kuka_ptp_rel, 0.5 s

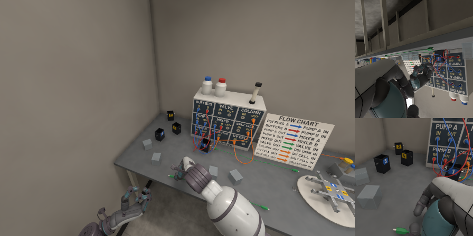R joints 21 25 -35 122 2 -76 78, 572 -36 865, 16 45 -88, 91 -42 -5, 6, tips 24 39 133, 26 77 135, 9 54 93. L joints -9 21 -3 109 -49 56 -78, 463 134 936, 56 -42 71, -1 86 51, 7, tips 24 -39 133, 26 -77 135, 9 -54 93. Torso joints 541. Base. Camera 151 -6 1537, 81 -6 -58, -7 -100 0

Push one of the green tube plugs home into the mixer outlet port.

R: PTP_REL {A1 -1.60, A2 -0.55, A3 -1.35, A4 -4.18, A5 -2.32, A6 4.82, A7 0.54}
R: GRIP(6.6)
L: PTP_REL {A1 -0.08, A2 -0.04, A3 0.00, A4 -0.19, A5 0.04, A6 0.11, A7 -0.07}
L: GRIP(6.8)
SET_torso({t1 0.8})
